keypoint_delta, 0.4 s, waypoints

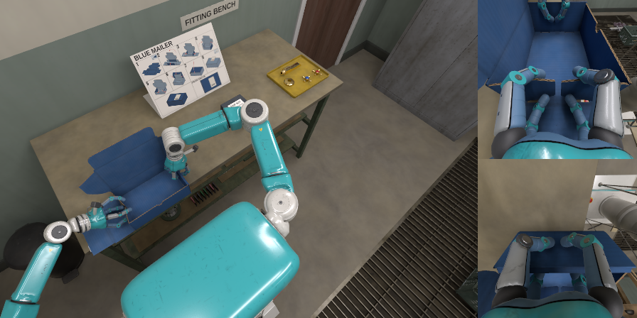R -218 937 494, -9 99 -7, -11 -8 -99, 12, tips 0 -15 119, 16 0 120, 0 11 119, -11 0 119. L -398 939 342, 70 46 55, 70 -62 -36, 53, tips 0 39 123, 32 0 122, 0 -28 121, -28 0 121. Base. Camera 1820, 3 85 52, 100 -3 0

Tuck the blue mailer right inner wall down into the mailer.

R498508499502500491504502516t500502499i490500495m501491495r509500495 L499501500504495498498501502t500498500i500499500m499496501r495500501 B500500500
